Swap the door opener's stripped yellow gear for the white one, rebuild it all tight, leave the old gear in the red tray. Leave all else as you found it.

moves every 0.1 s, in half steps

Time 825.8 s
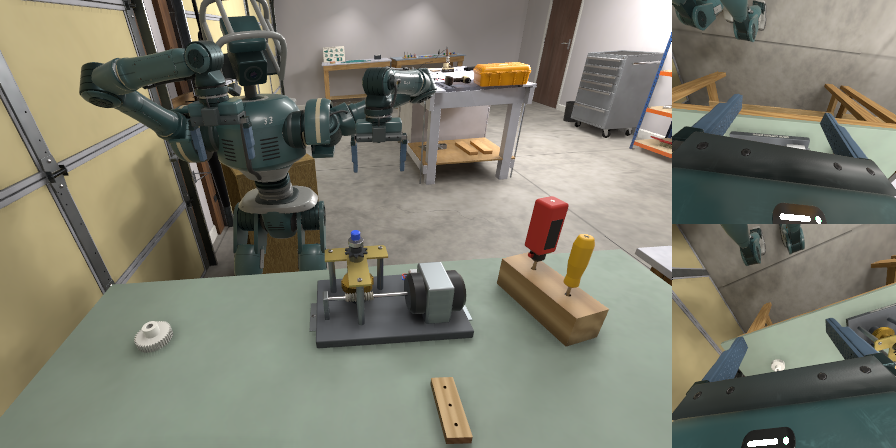C529 R431561448499600500600500490110e360518469 L523581466500600500600500490110e562539529

hold
R500496500 L500496500
R500484500e500484500 L500484500e500484500
R500468500e500466500 L500468500e500466500
R500454500e500454500 L500454500e500456500
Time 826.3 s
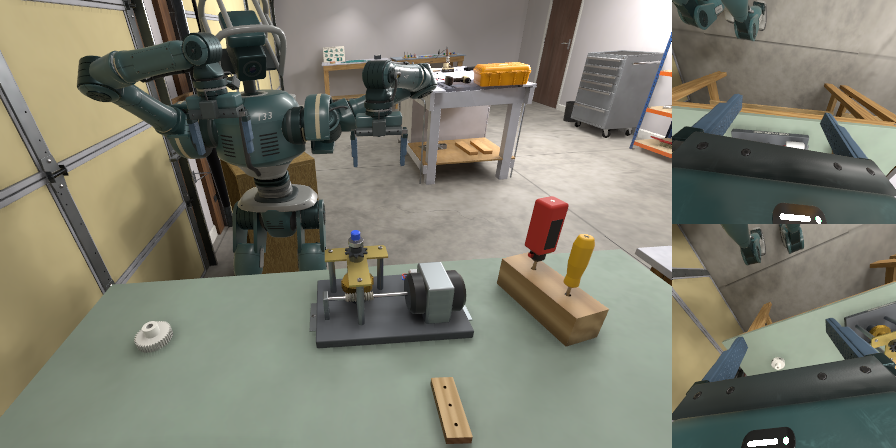C529 R431556448500600500600500490110e360514469 L523576466500600500600500490110e562535529

R500446500e502452501 L500446500e499454497
R500446500e502454501 L500446500e499454497
R500452500e502456501 L500452500e500456500
R500460500e500458500 L500460500e500458500
R500460500e500458500 L500460500e500458500
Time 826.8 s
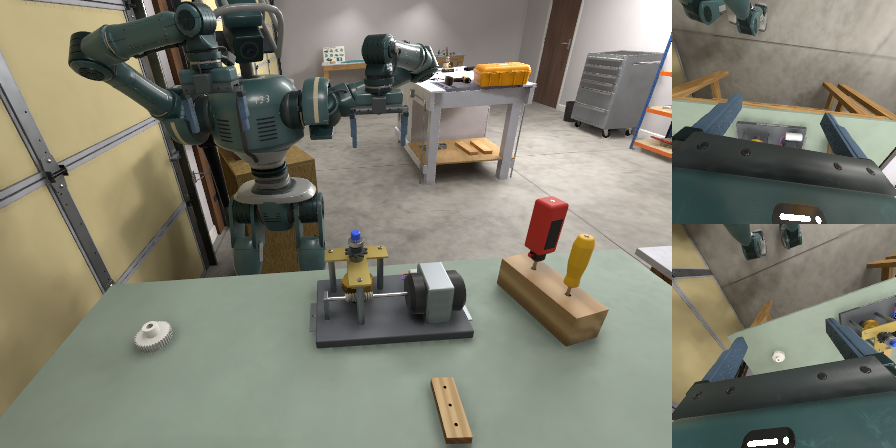C529 R431543448499600500600501490110e360502469 L523563466500600500600500490110e562523528

R500460500e500458500 L500460500e500458500
R500462500e498460499 L500462500e500458500
R500472500e497462496 L500472500e501460503
R500486500 L500486500e501476503
hold
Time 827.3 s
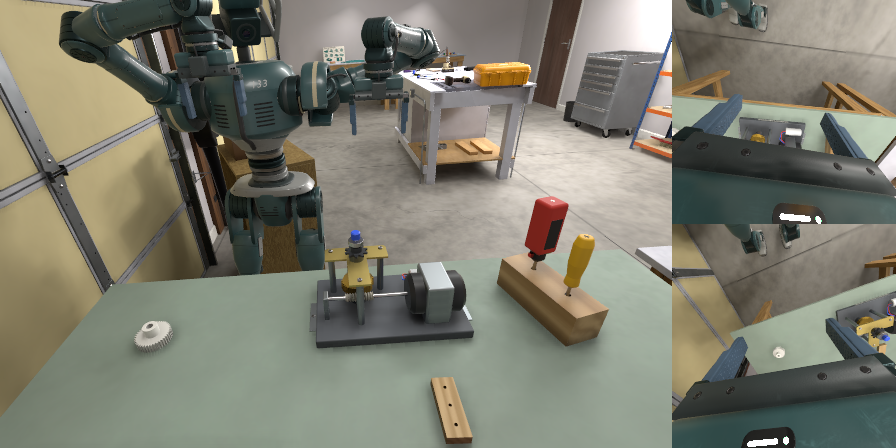C529 R431536448499600500600501490110e360493469 L523556466500600500600500490110e562513529

L500500500
hold
hold
hold
L499500497
L498502490496498503500
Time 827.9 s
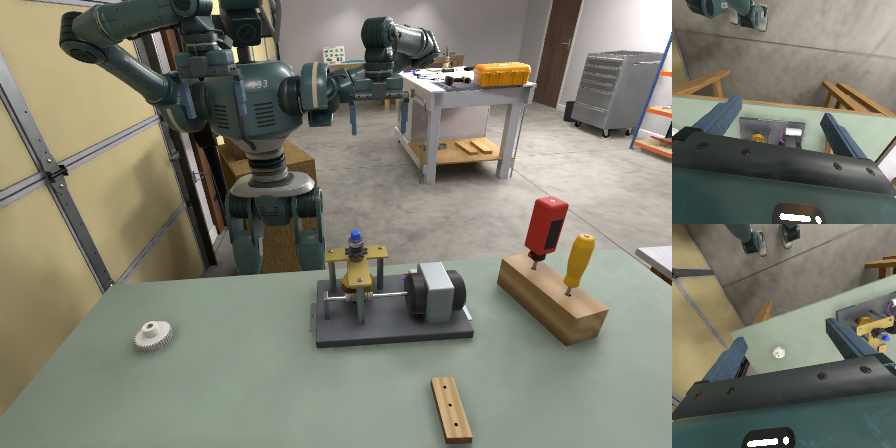C529 R431536448500600500600500490110e360493469 L523556466500600500600500490110e562514528

L497504480492498503500
L496504469485496503500
L493506456481496506500
L492506444475494510500e508526488
L489504434472494510500e511530483
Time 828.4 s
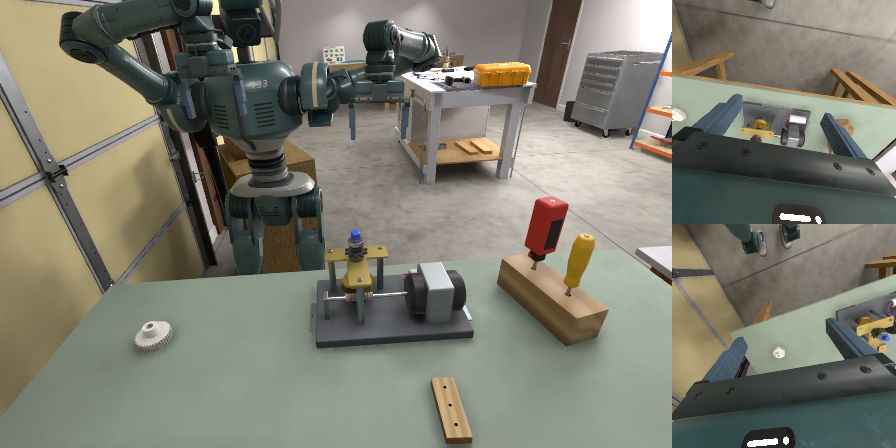C529 R431536448500600500600500490110e360493469 L522557456495599486600504494110e563517526

L485500425467492512500e510532480
L478498415463492515500e509532478
L474490406458494517500e508534475
L471482400454496519500e507534472
L463472396451496522500e507540468
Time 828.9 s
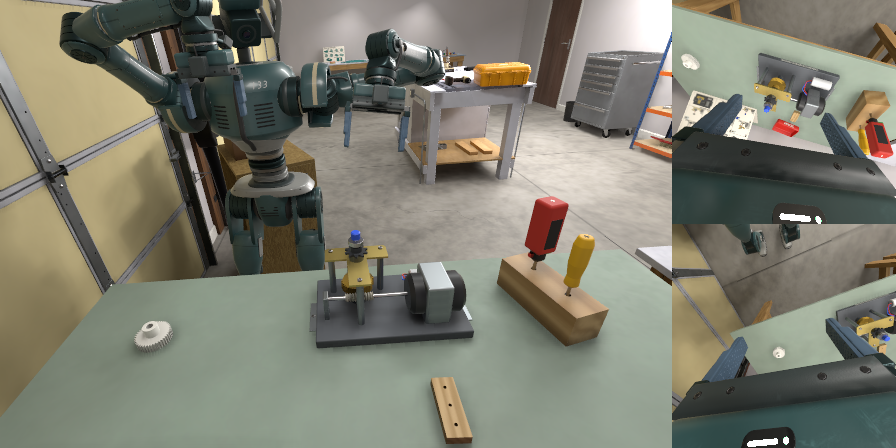C529 R431536448500600500600500490110e360493469 L517556436485589457599515496110e566526519

L455460394449498525500e505542460
L447448397445502528500e501538458
L437436403442506529500
L427424411440510530500
L418416424440516530500
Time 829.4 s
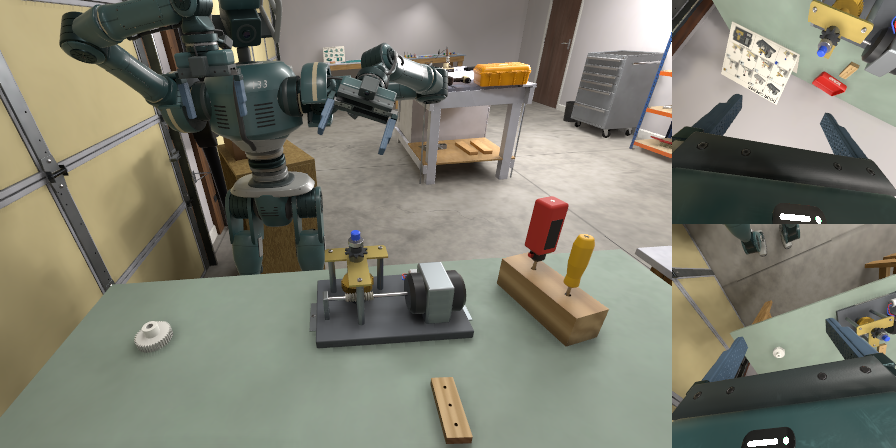C529 R431536448499600500600501490110e360493469 L503544409466554423593534483110e566537507

Re500500500 L411414441441522528500e490532445
L410422461441526524500e487522451
L413434482442530517500e489518461
L416458502446534508500e487516464
L416480520449538503500e491514473
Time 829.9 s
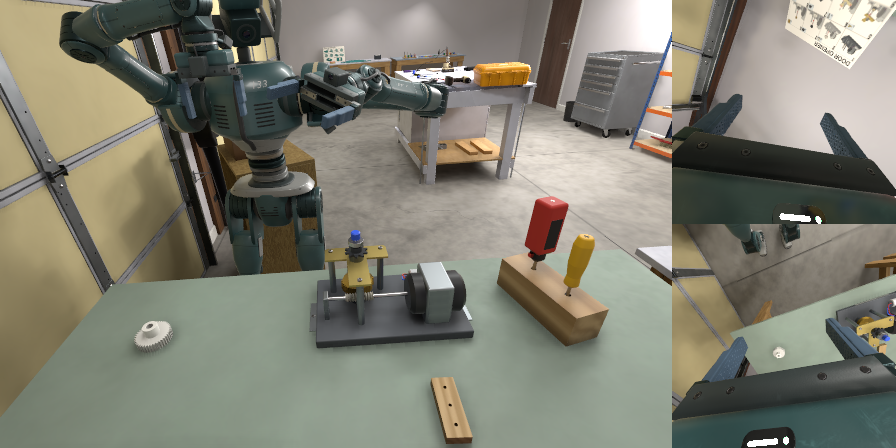C529 R431536448499600500600501490110e360493469 L481524398442502419577533445110e563544494

L416504538453542496500
L414524557454548490500e492510480
L415534578454552485500e490510479
L417540597453556478500e492504480
L426534606446558470500
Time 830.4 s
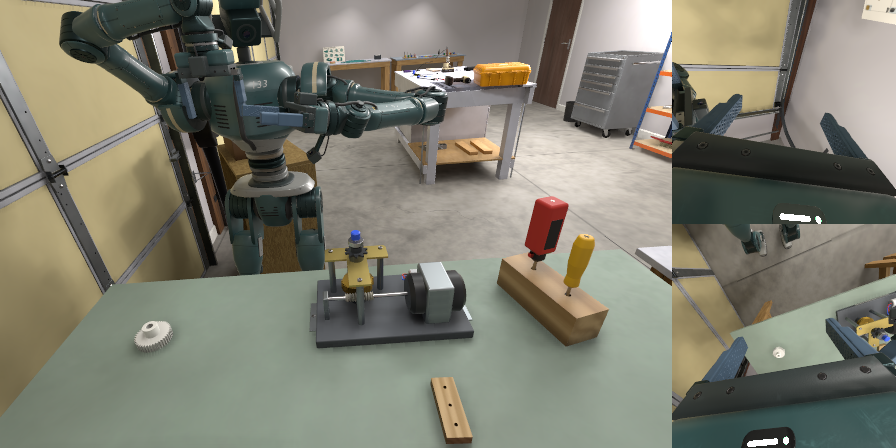C529 R431536448499600500600501490110e360493469 L457529415411479461542492410110e560546488

L442530605439556462500
L456534599434554457500e488472471
L473546587434552453500e490466475
L491560574439548448500e489464477
L511574557443544444500e489462483
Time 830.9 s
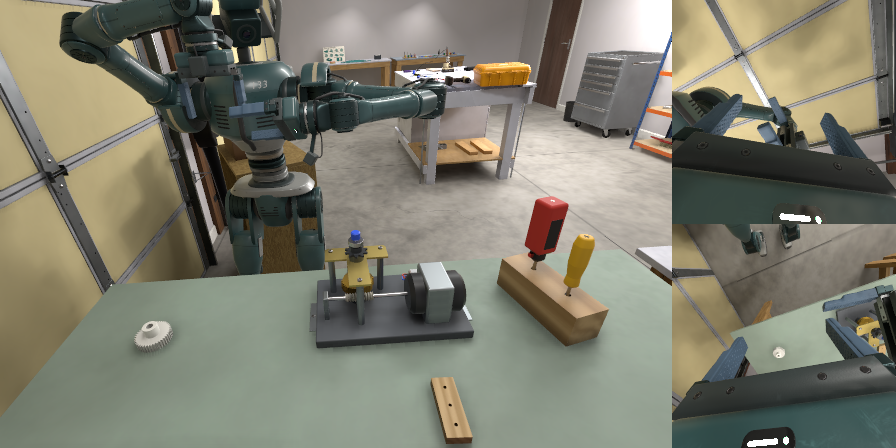C529 R431536448500600500600500490110e360493469 L447539438400505508490440420110e558540482

L529580540449540442500e489458486
L545580521454536441500e492460489
L561576504459532439500e491460491
L573568490463526436500e489462490
L582556481467520438500e491464495
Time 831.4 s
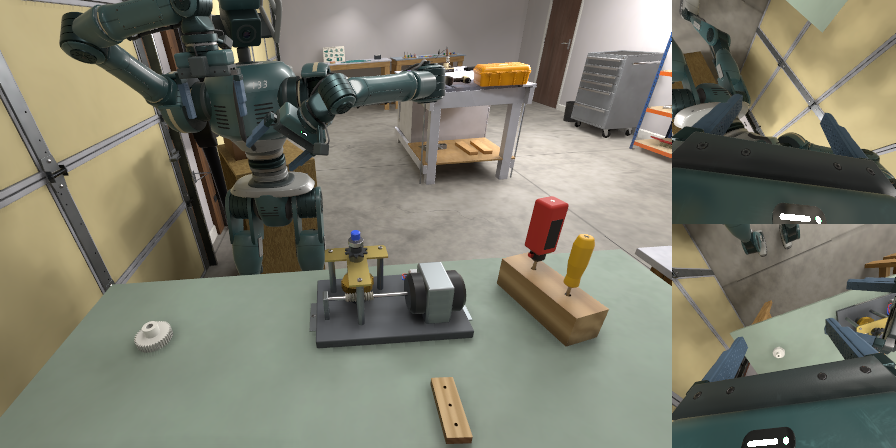C529 R431536448500600500600500490110e360493469 L458559445425561525434435462110e556530480

L585542474471516442500e494466499
L587530470475512444500e495464502
L583518469477508448500e493466501
L581508469481504454500e494470504
L574500473483502458500e495476504
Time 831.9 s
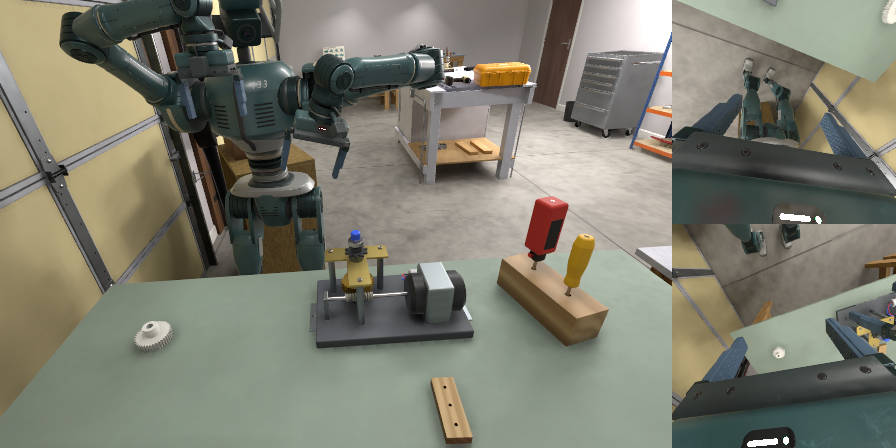C529 R431536448499600500600500490110e360493469 L482568437471595511405473484110e554521480

L566494476485502463500e496482503
L556492479489500469500e496482503
L545492483492498476500e496484503
L533492488493498483500e498488504
L522492493495500488500
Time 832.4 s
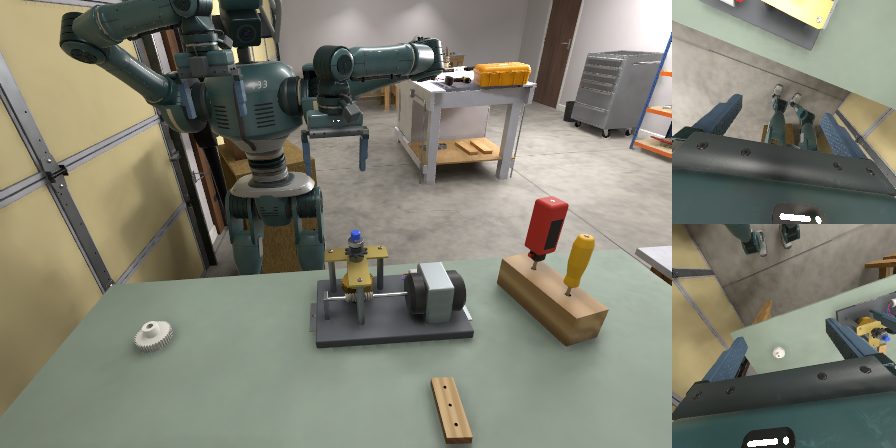C529 R431536448499600500600500490110e360493469 L496566431497600501401497485110e553517481

L513496497497500492500
hold
hold
hold
B501501500
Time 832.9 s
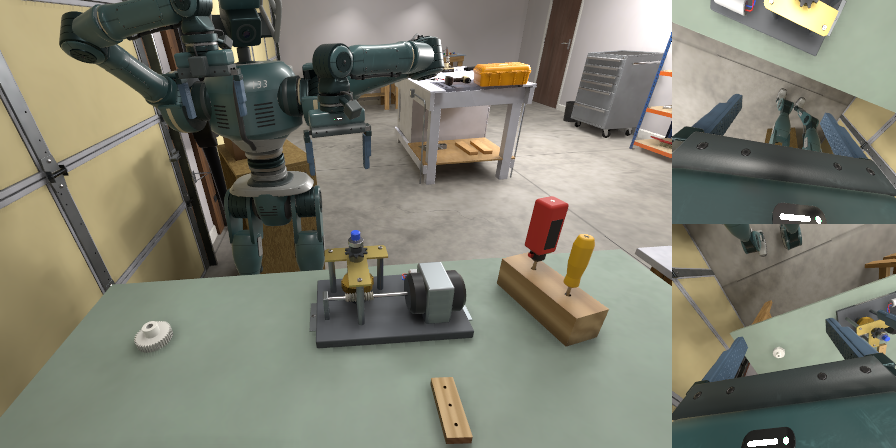C529 R431536448499600500600500490110e360493469 L498566431500600500401500485110e553516481

B502504501
B504508502
B506513502
B508516503
B509519504
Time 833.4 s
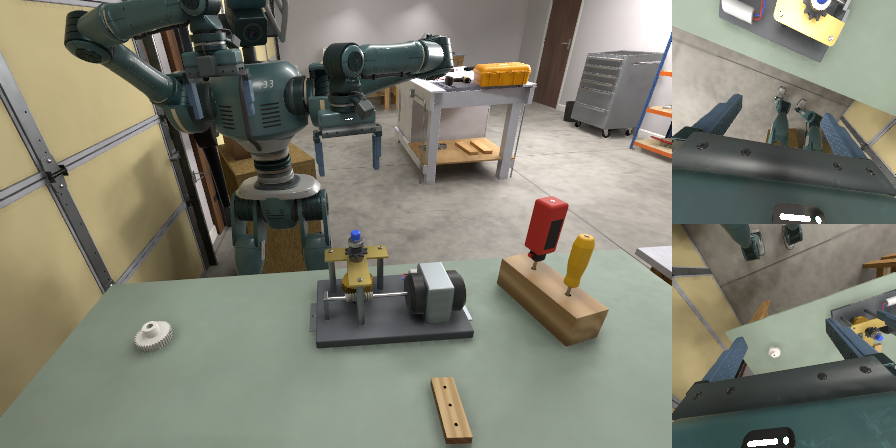C529 R437536444500600500600500491110e365493465 L504566428500600500401500484110e558516479

B511523504
B512526505
B514528505
B515531506
B516534506
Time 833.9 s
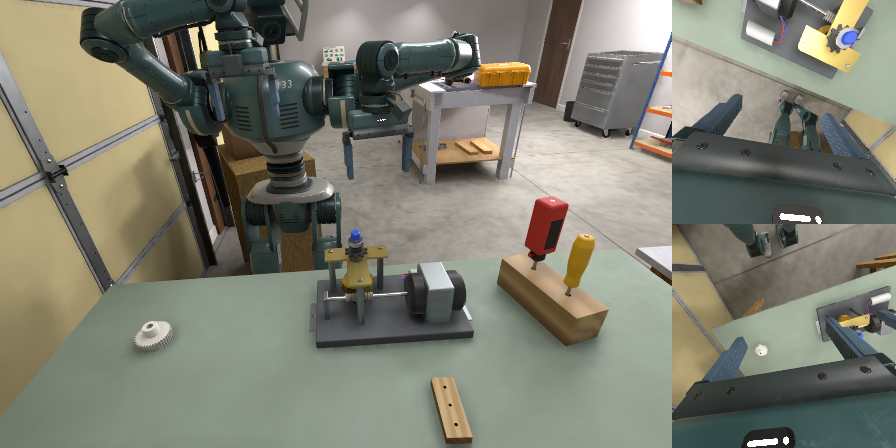C529 R453536436500600500600500493110e380493456 L520566421500600500402500482110e573516473

B517536507
B518537507
B518538508
B519539508
B519540508
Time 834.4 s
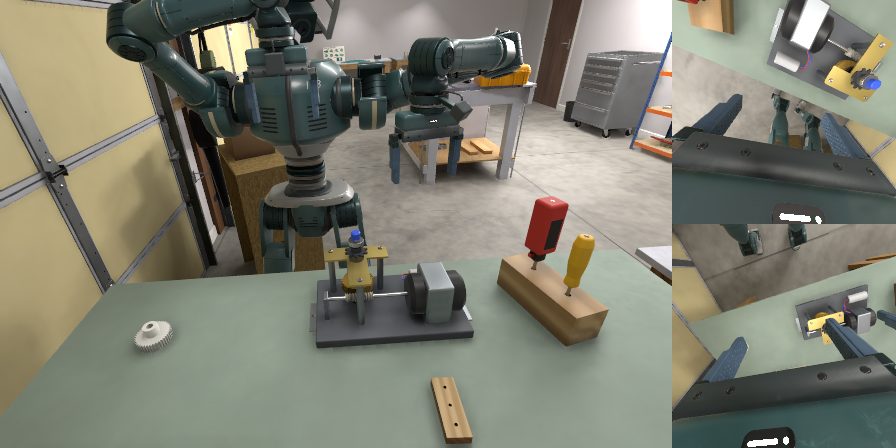C529 R475536425500600500600500496110e401493444 L542566412500600500402500479110e593516466

B519540507
B519540507
B519539507
B519538508
B518538508
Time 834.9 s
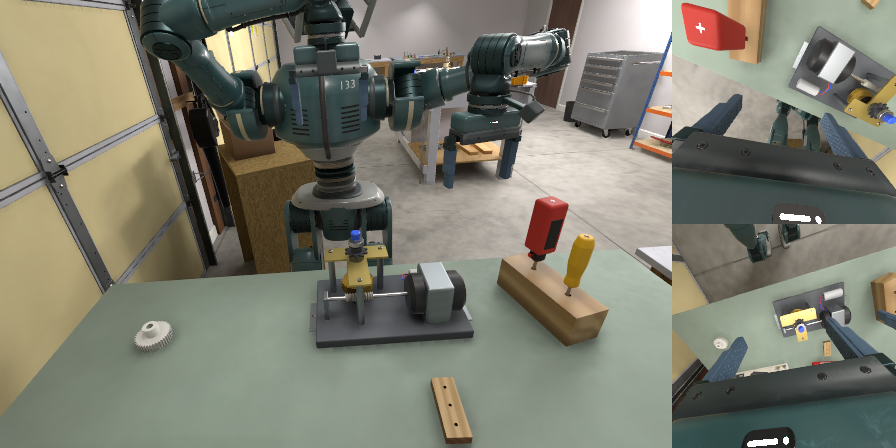C529 R495536416500600500600500498110e423493431 L563566404500600500403500477110e615516459

B517536507
B516534506
B515531506
B514529505
B513526505
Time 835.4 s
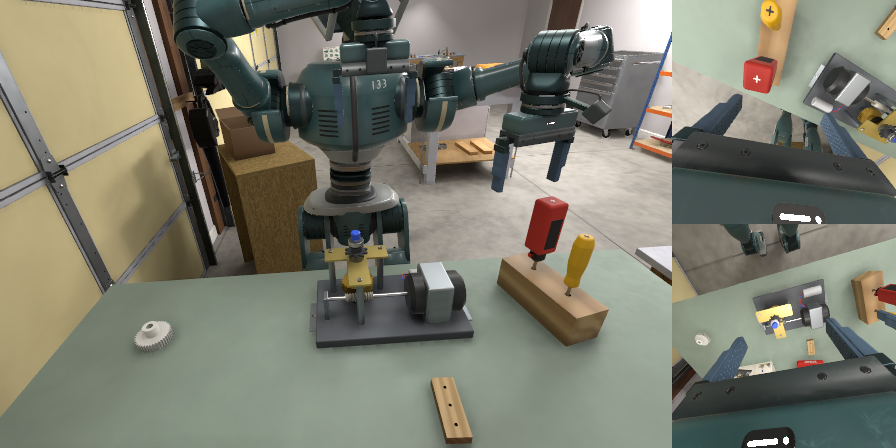C529 R517536407499600500600501501110e442493421 L585566397500600500403500474110e633516453

B512523504
B510520504
B508517503
B506513503
B504509502
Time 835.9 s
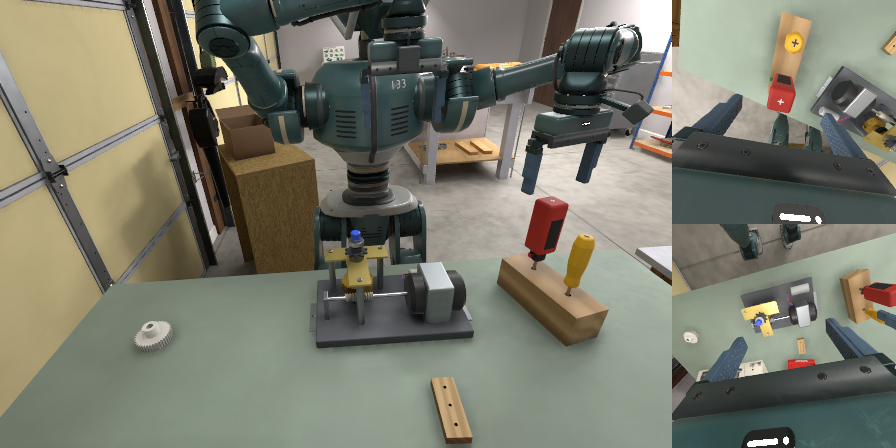C529 R527536403499600500600501502110e453493415 L595566394500600500404500473110e644516450

B502505501
hold
hold
R489518495500516500460 L500500504500500500460
R477540488501538498460 L501500507500498500460
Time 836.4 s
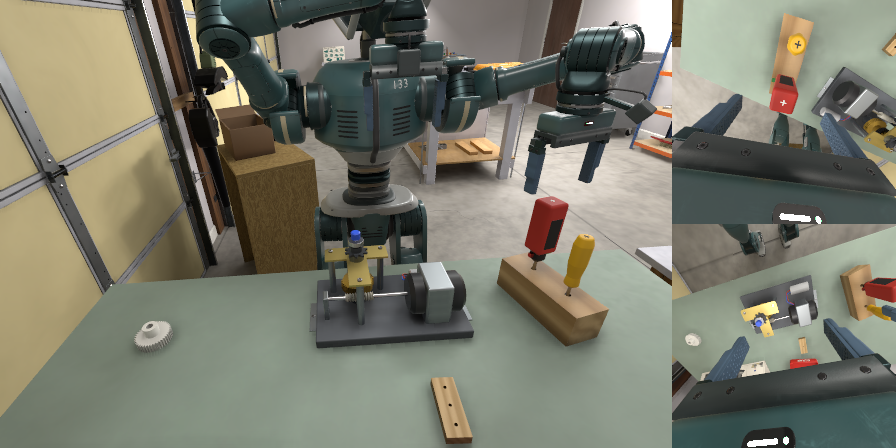C529 R526539402499600500600501494100e454493415 L596566394500600500404500473106e645516450

R466556483501560498460 L502500505500498500460
R461564480500576500460 L502500501500500500465
R461566480500586500460e464502509
R462562483500590500460e468498510
R462560483500590500463e470500510
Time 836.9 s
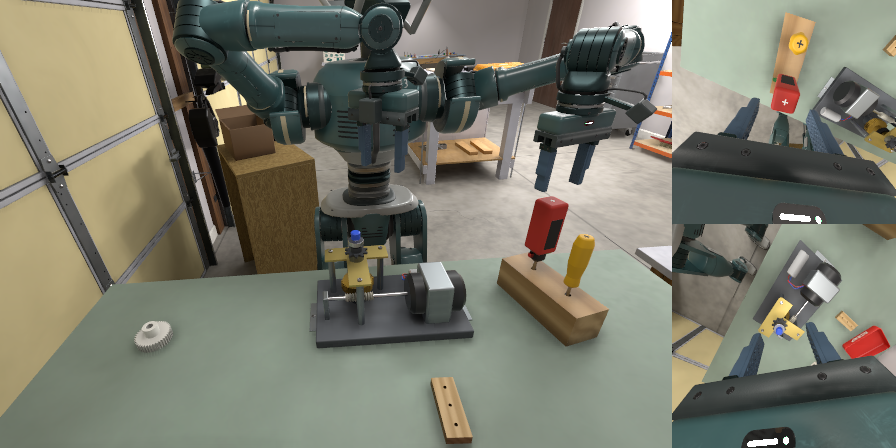C529 R516555397500600500570500429055e445495415 L596566394500600500404500473066e646517451

R462562483500588500500e474502507
R461564480500586500500e477504506
R461564480500584500500e479506502
R466556483501564498500e482508500
R472544488500544500500
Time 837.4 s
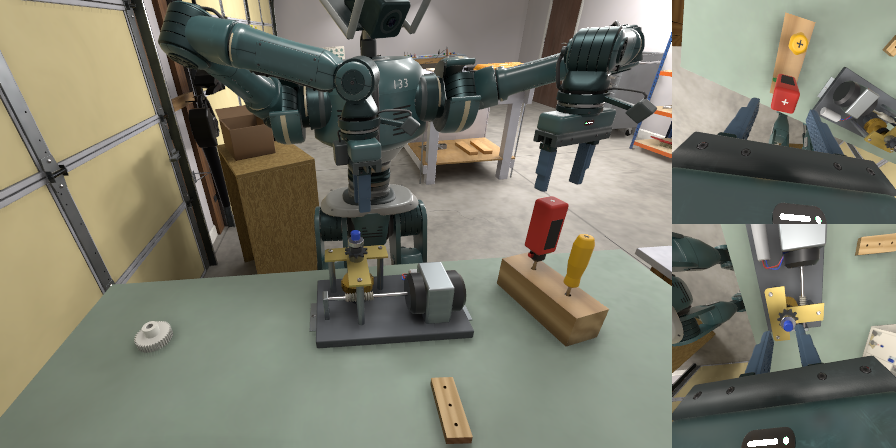C529 R507570392500600500513500401032e439496416 L596566394500600500404500473066e646517451

R486522493500522500500
R496508498
R500500500
hold
hold
R496512498 L497524501500502500500
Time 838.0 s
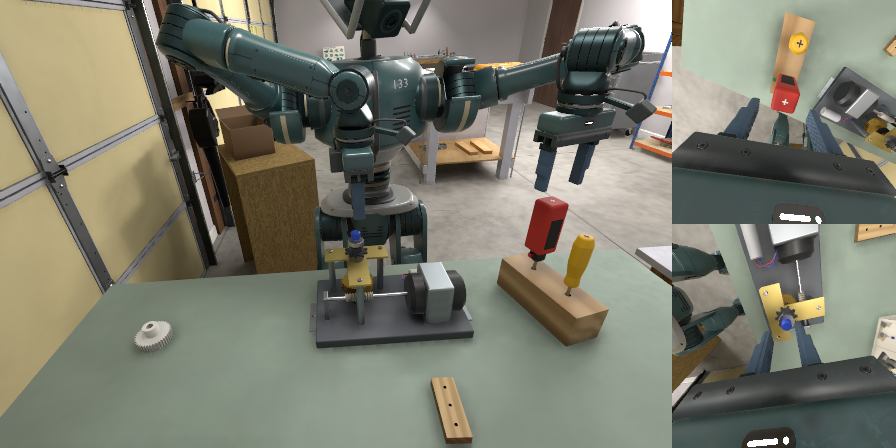C529 R505573391500600500503500400032e438497416 L596566394500600500404500473066e646517451

R493526496 L496548503500504500500
R491540495 L496564503
R494544495 L498566499
R495544497 L500568500
R498538499 L502568501
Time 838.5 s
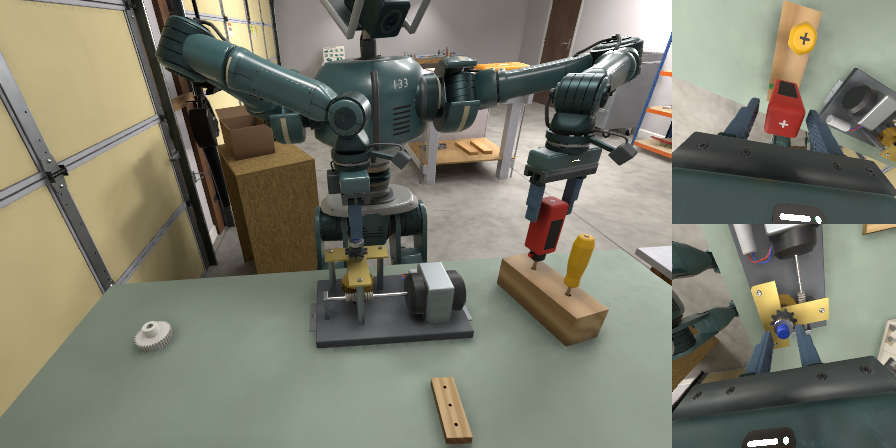C529 R503582390500600500503500400032e437501414 L596581395500600500403500474066e647522450

R500524500 L500560500
L500548500
L500526500
hold
hold
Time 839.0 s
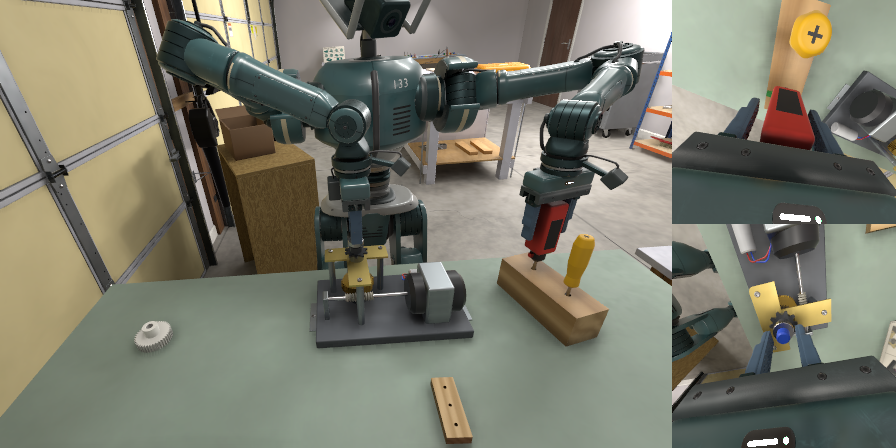C529 R503585390500600500503500400032e438503413 L596591395500600500403500474066e647525448

R500498500500502500468 L500500500500502500460
L500500500500502500460
R500500500500500500500 L500500500500500500460
L500500500500500500460
L500500500500500500460
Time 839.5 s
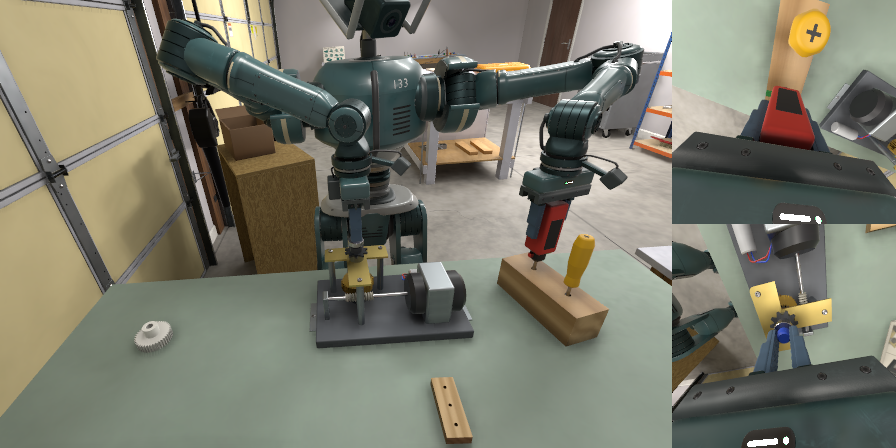C529 R503585391500600500503500400017e438502413 L596591395500600500403500475042e647525448

L502500501500500500490
L502500501500500500490
L500500500500500500490
hold
hold
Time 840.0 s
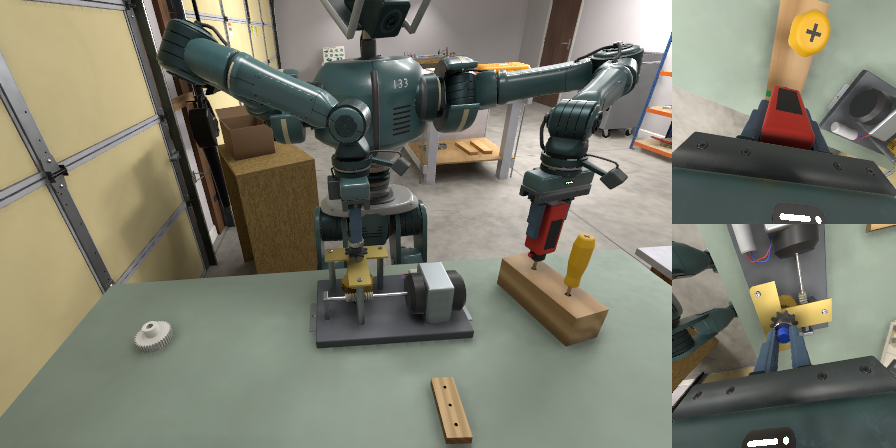C529 R503585391500600500503500400017e438502413 L596591395499600500403499475042e647525449

hold
hold
R501492498 L501480498e497488501
R501482498 L501460498e496482503
R500464500 L500438500e498478508
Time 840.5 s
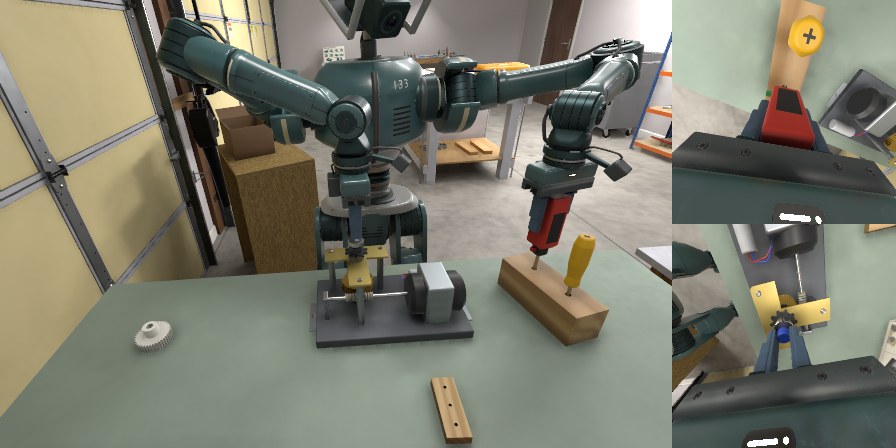C529 R504583390500600500503500400017e437502413 L596586395500600500403500475042e647523449

R497456501 L500426500
R487466504500508500500 L500424500
R471482508500516500500e478484520 L496428498
R448510514502528501500e460492525 L480436487500512500500
R430532518500542500500e448502527 L459446475500526500500
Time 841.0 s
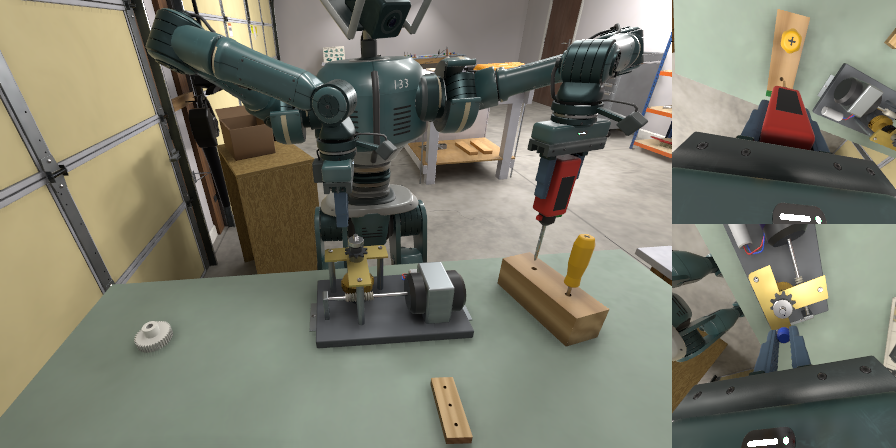C529 R496579392500600500487500401017e432498418 L593568393499600500402499481042e645517449

R420552520500554500500e441514528 L436456458501540498500
R418558519500560500500e429538524 L420462446500550500500
R420560520502564501500e419566522 L411470441500558500500
R422562521502568501500e417578525 L409474440498564499500
R423564519500572500500e425578533 L409478440498568499500
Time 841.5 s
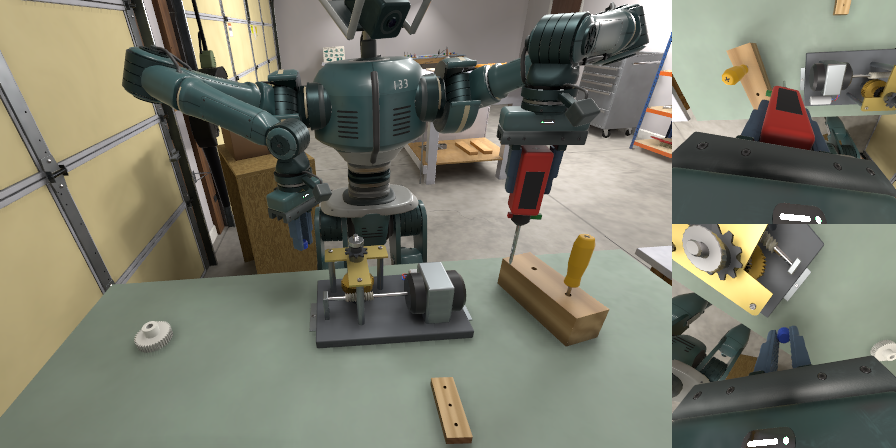C529 R475595398500600500435501424017e412511425 L572560379501600501405500531042e629508431

R424564517500572500500e429580542 L411478441499568502500
R425566520499572502500e434580549 L409480440499570502500
R427568519499568502500e443576554 L409482440497570501500
R428572517500564500500e454562555 L409484440498568499500
R434572515500558500500e466552550 L412484439498564499500
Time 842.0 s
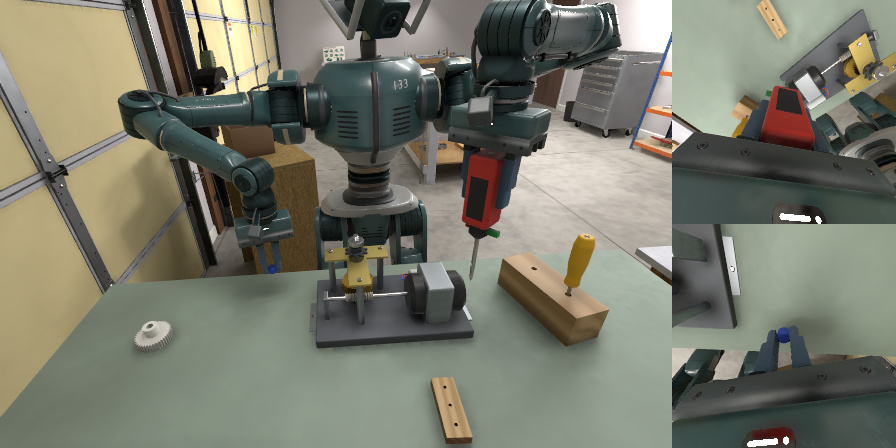C529 R457611402500600500404500470017e396530438 L550556365500600501437500577042e606507415

R445572515500550500500e475544541 L414484440500556500500
R458572512500540500500e484536528 L419486443500548500500
R477558506500522500500 L433486455498536499500
R493540501 L456490468497524501500
R502528501 L480494483
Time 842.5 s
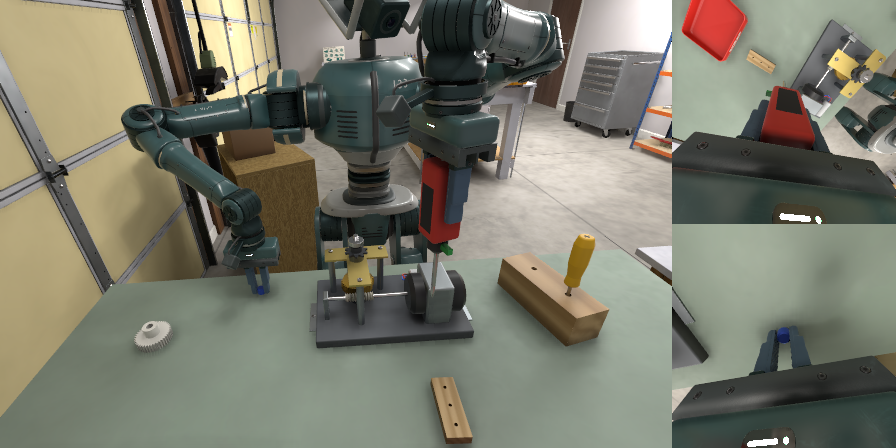C529 R448627405500600500400500499017e393538443 L531553352500600501471499596042e580510408

R502520501
R502512501500500500500 L502498501498500499500
R500508500
L499498497
hold
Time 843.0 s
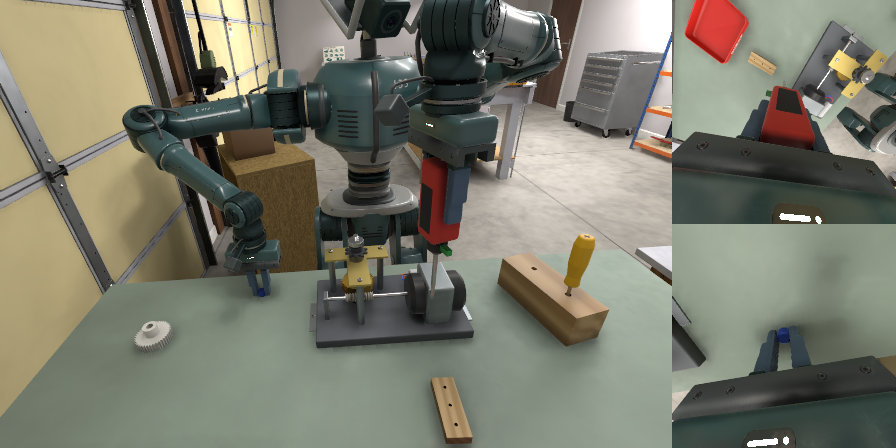C529 R448629405500600500400500499017e393539442 L530553351500600500473500596042e579510407

hold
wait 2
L501498498
L500498496
hold
hold
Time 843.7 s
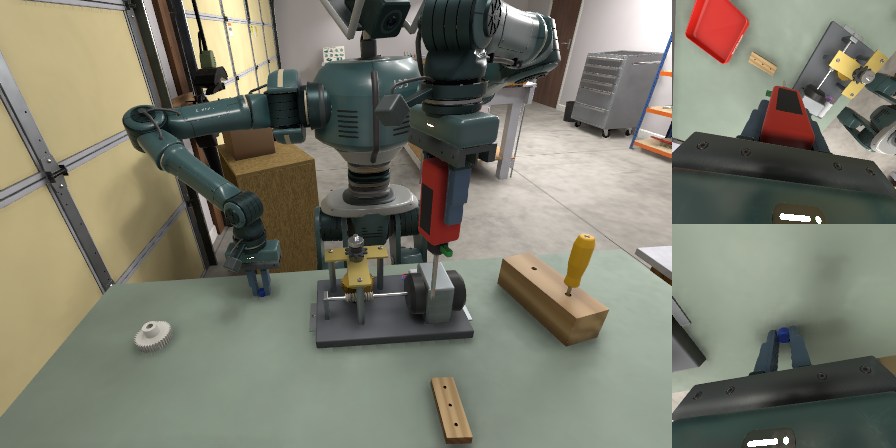C529 R448629405500600500400500499017e393539442 L531553351500600500473500596042e578510407

L500498500
hold
R500506500
R500502500
R500500500500500500515
hold
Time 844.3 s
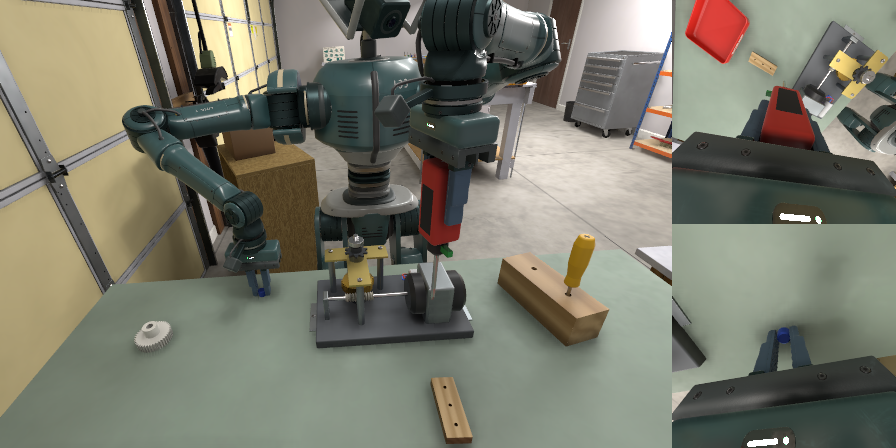C529 R448629405500600500400500499022e393539442 L531553351500600500473500596042e578510407

hold
hold
hold
hold
R500488500
R500470500
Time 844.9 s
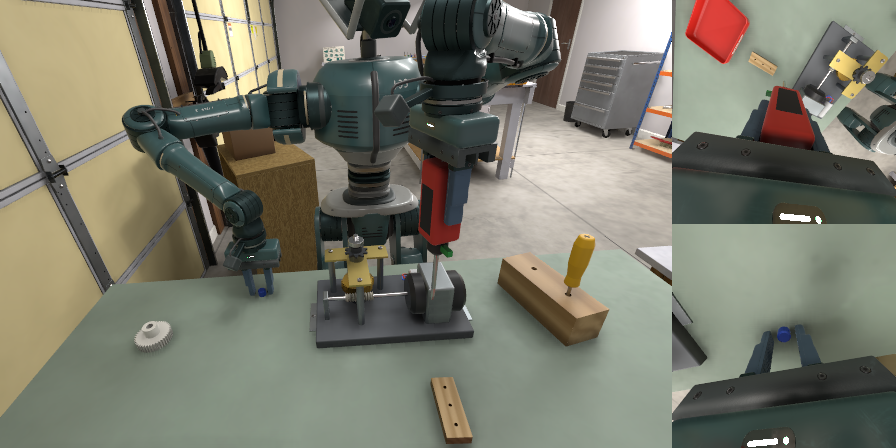C529 R448627405500600500400500499032e393539442 L531553350500600500473500596042e578510407

R509450491500508500510
R523436478500522500500
R542428463500536500500
R559426454500550500500
R572428451501558498500
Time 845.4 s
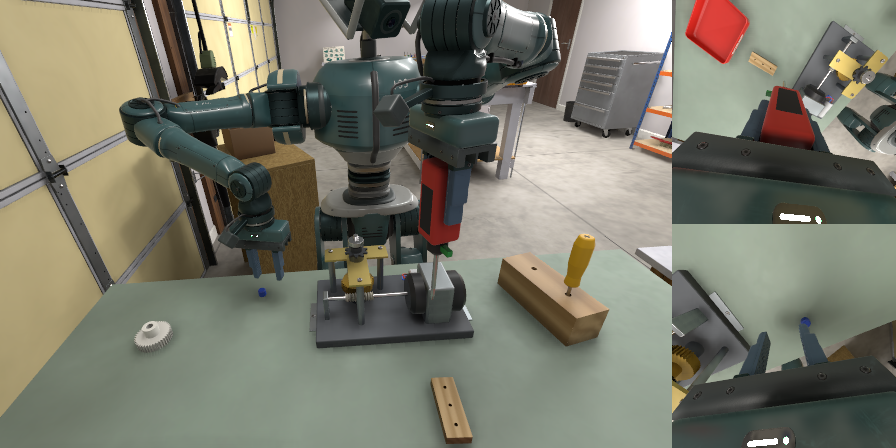C529 R458610396500600500404500529042e396534437 L531553351500600500473500596042e578510407

R581430456501564498500
R586434463503568499500
R589434471502570501500
R594436479500570500500e569458441
R594438487500566500500e572458447
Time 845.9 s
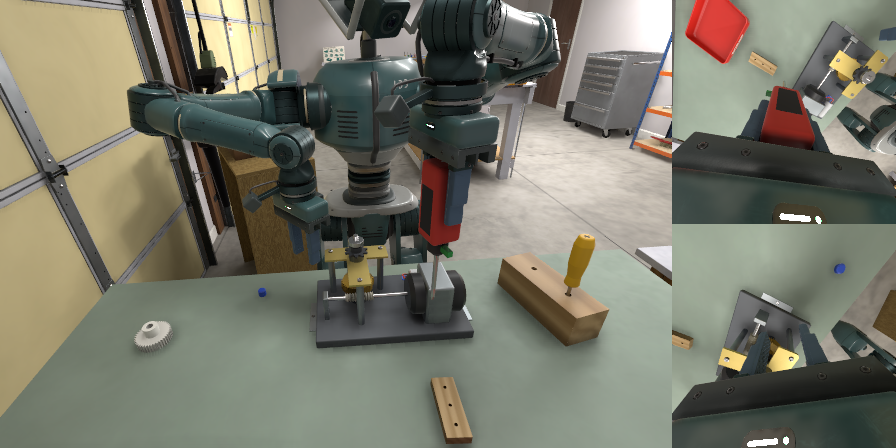C529 R479594388500600500434500575042e412525419 L531553350500600500473500596042e578510407

R596438497500562500500e573458454
R596440506501558498500e574460461
R584450512501546498500e566464471
R564464515500532500500
R539478511500518500500
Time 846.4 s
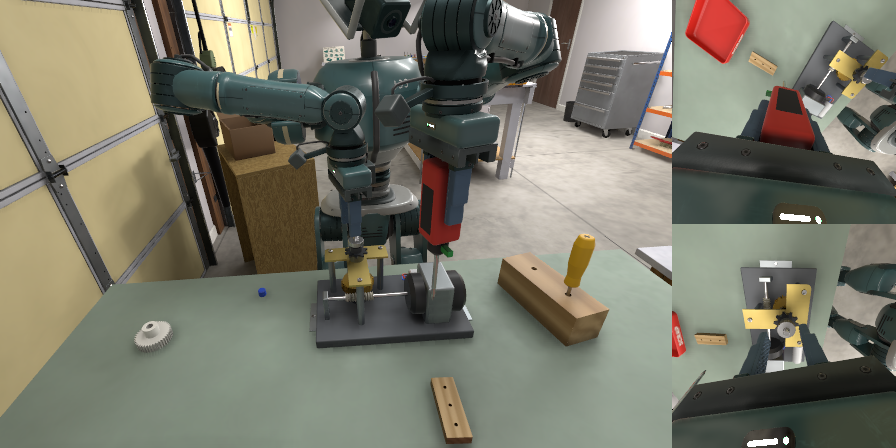C529 R503580390499600500475500597042e430515410 L531553351500600500473500596042e578510407

R517490506
hold
hold
hold
hold
R498514499500510500500
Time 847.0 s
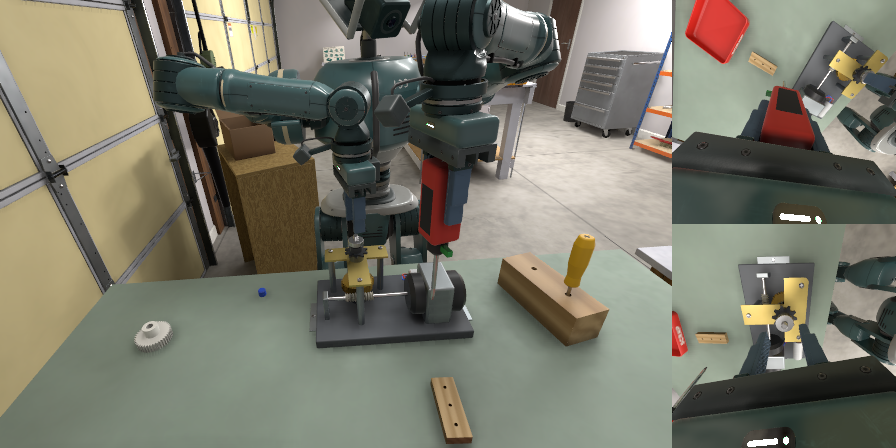C529 R504579390500600500477500597042e432515410 L531553351500600500473500596042e578510407

R497528501500520500500
R499538502500522500500
R499538502500520500500
R501536503500512500500
R499528502500504500460
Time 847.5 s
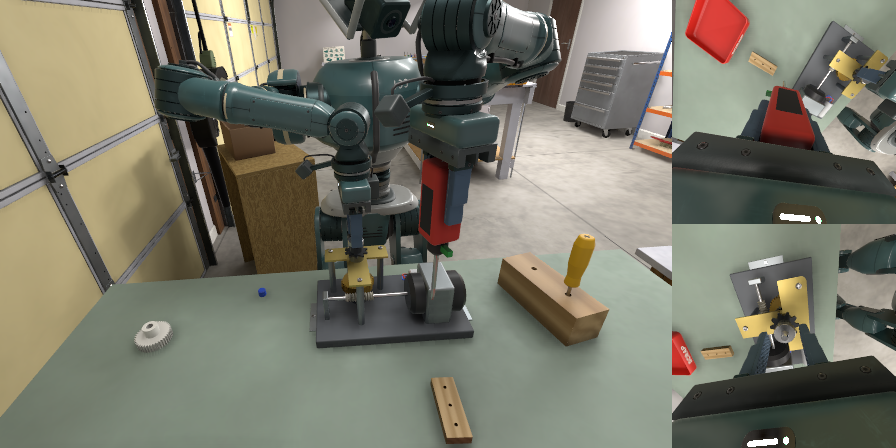C529 R503587391499600500492500600042e432518409 L531553351500600500473500596042e578510407

R500516500500500500460
R500504500500500500464
hold
R500500500498492499500
R500500500498452499500
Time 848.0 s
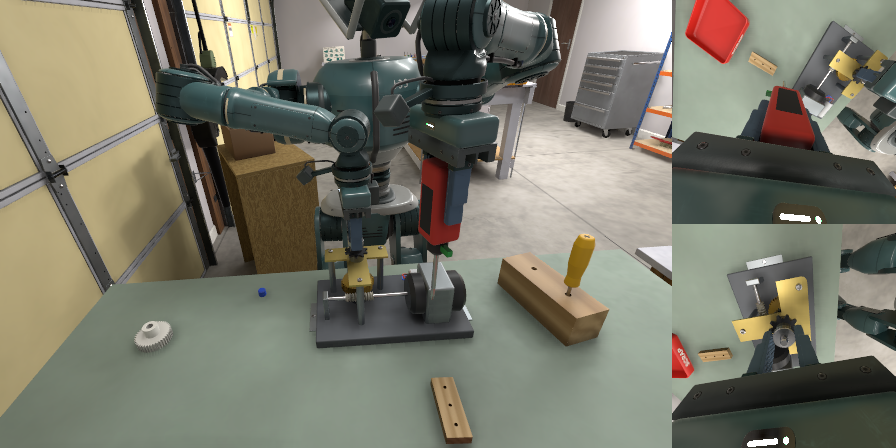C529 R503590391500600500491500600028e432519408 L531553351500600500473500596042e578510407

R500500500498408499500
R500500500498384499500
R500500500498380499500
R500500500498378499500e496508500
R500500500498378499500
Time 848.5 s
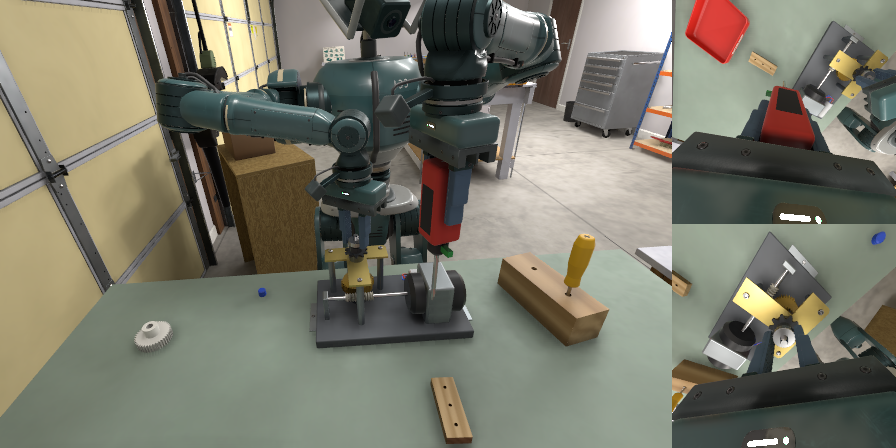C529 R503590391499600500413499549028e432522408 L531553350500600500473500596042e578510407

R500500500498378499500
R500500500499378497500
R497500501499380497500
R497500501498378499500e495504502
R497500501498380499500
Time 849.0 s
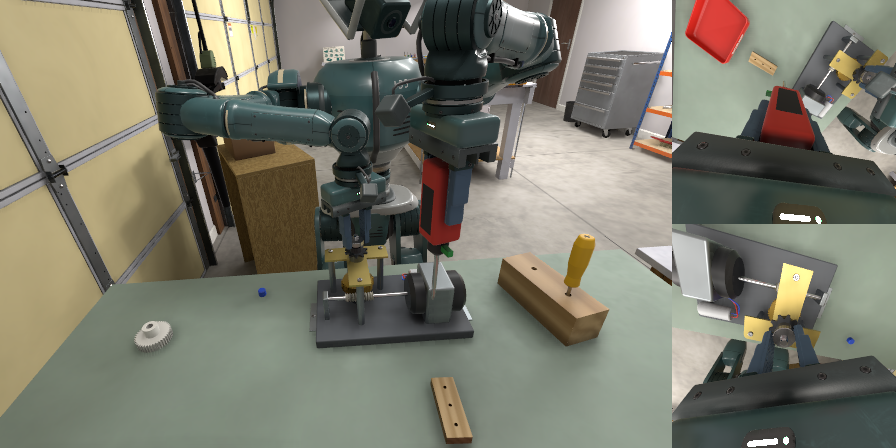C529 R504589391500600500417500444028e431525407 L531553351500600500473500596042e578510407

R497500501498378499500
R496500500498380499500
R496500500499378502500
R496500498497378501500
R496500498497380501500e500500500
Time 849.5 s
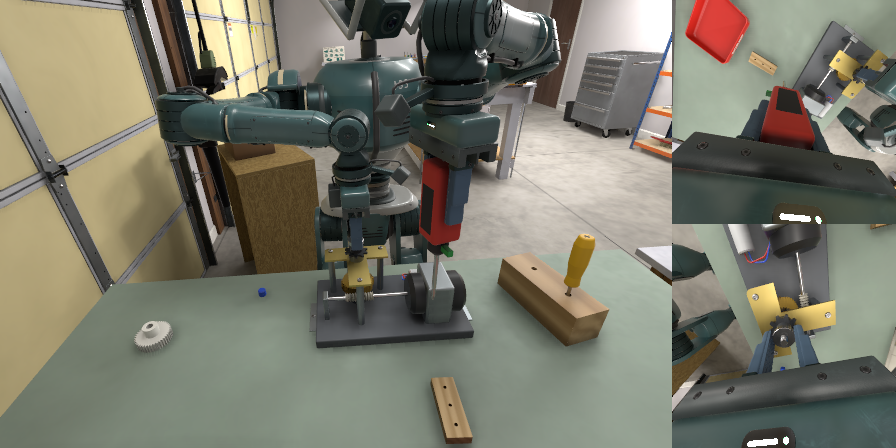C529 R504589391500600500513500401028e430528407 L531553351500600500473500596042e578510407

R496498498497380501500
R496500498497378501500
R496498498498378499500
R497498496498378499500
R497498496496380498500
